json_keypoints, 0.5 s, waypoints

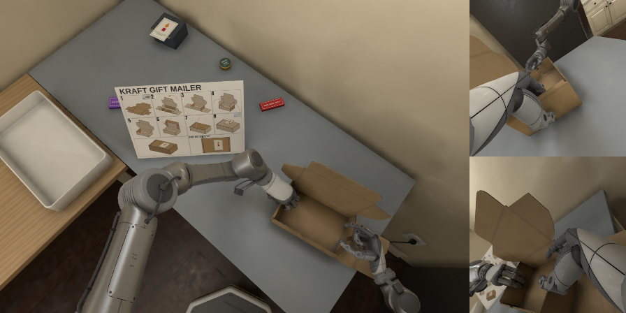R 620 -163 74, 7 99 -11, 99 -8 -11, 26, tips 14 22 132, 19 80 136, 7 48 68, -11 47 60. L 634 63 38, -2 -22 -97, 10 97 -23, 14, tips 17 -37 132, 24 -67 134, 6 -67 134, -11 -69 130. Base. Camera 394 119 1026, 32 16 -93, 42 -91 -2
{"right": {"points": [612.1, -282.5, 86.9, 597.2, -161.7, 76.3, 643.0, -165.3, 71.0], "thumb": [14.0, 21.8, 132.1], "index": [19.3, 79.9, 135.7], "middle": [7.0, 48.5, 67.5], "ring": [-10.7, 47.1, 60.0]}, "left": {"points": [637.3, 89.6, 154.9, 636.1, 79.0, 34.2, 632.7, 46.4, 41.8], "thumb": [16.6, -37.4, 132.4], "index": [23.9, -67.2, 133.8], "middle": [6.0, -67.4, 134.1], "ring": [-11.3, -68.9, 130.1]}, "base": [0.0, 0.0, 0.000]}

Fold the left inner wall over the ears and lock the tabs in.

{"right": {"points": [610.4, -282.9, 79.0, 593.2, -161.8, 69.9, 643.3, -165.8, 63.5], "thumb": [12.8, 19.7, 132.4], "index": [17.2, 83.5, 135.6], "ring": [-10.7, 47.2, 60.1]}, "left": {"points": [637.4, 76.6, 154.6, 637.4, 73.6, 34.2, 635.3, 53.8, 36.3], "thumb": [15.9, -63.2, 122.2], "index": [22.9, -54.5, 129.7], "middle": [6.1, -57.8, 131.1], "ring": [-11.3, -66.7, 130.1]}}
